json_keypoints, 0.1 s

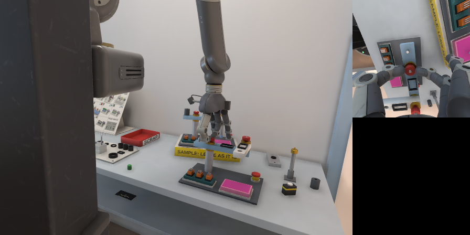R 459 -242 135, 2 -1 -100, 92 -39 2, 22, tips 0 -27 158, 30 94 176, 0 19 161, -30 99 175. Base. Camera -338 -290 385, 95 22 -21, 23 -97 4
{"arm": {"points": [457.0, -240.5, 255.1, 439.9, -233.6, 134.6, 479.0, -250.2, 135.6], "thumb": [0.0, -26.6, 158.2], "index": [30.3, 94.4, 176.2], "middle": [0.0, 19.2, 160.8], "ring": [-30.3, 99.2, 174.6]}, "base": [0.0, 0.0, 0.000]}

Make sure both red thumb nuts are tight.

{"arm": {"points": [456.6, -242.2, 258.9, 437.1, -234.2, 138.3, 480.9, -253.0, 139.5], "thumb": [0.0, -30.1, 158.2], "index": [30.3, 94.6, 176.1], "middle": [0.0, 22.2, 160.3]}}
